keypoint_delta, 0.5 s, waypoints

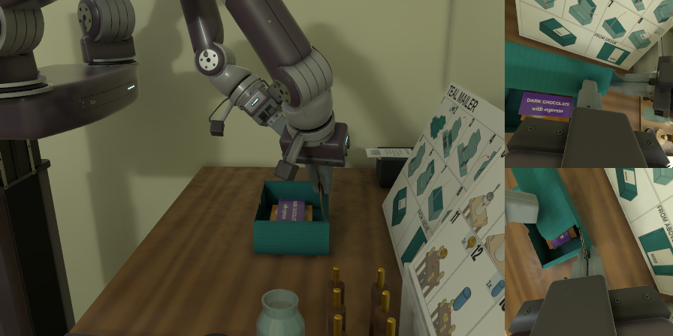R 107 273 734, 20 85 49, 92 0 -38, 6. L 80 231 822, 68 67 -30, -16 -26 -95, 0. Base. Camera 1225, -1 31 95, 100 4 0

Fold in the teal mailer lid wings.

R499500501505500497494500502 L510427509501499499501499499 B500500500
